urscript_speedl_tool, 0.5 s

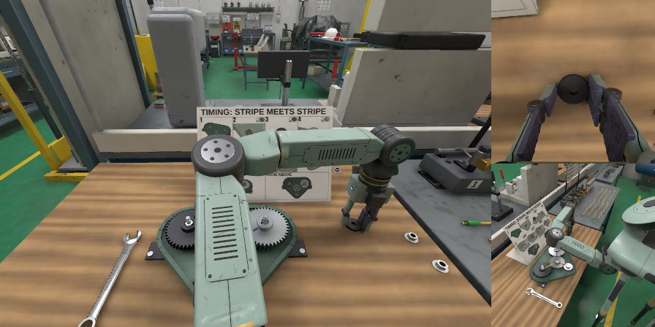R 306 465 387, 0 100 0, 100 0 -5, 42. Base. Camera 485, 0 57 82, 100 0 0

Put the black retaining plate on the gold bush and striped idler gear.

speedl(in_tool([0.000, 0.000, 0.000, 0.00, 0.00, 0.00]), a=5)
rq_move(186)
set_base([0.000, 0.000, 0.000])
